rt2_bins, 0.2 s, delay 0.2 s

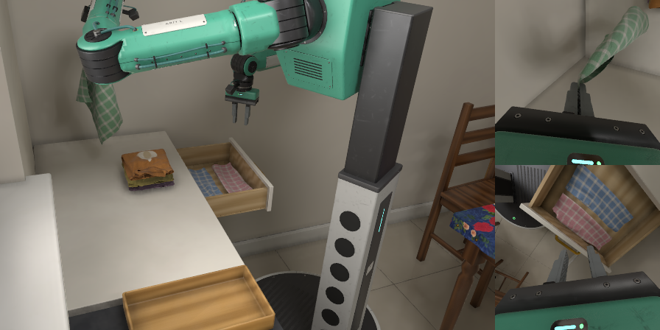R 411 -81 938, 0 0 -100, 94 33 0, 33. L 719 303 1226, 61 -3 -80, -61 63 -49, 2. Base. Camera -509 1197 1633, 49 -72 -49, -80 -59 7

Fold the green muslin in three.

0 128 128 128 128 128 128 179 128 128 128 128 128 128 255 128 128 128
